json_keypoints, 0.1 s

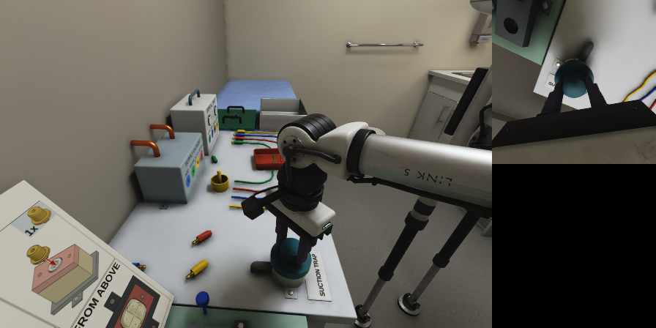R 657 -19 81, 0 0 -100, 39 -92 0, 42. Camera 805 233 438, -20 -83 -52, -97 24 -1
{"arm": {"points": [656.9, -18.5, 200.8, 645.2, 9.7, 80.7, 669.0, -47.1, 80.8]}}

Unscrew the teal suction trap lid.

{"arm": {"points": [656.9, -17.3, 203.8, 638.5, -2.3, 83.7, 675.9, -32.4, 83.8]}}
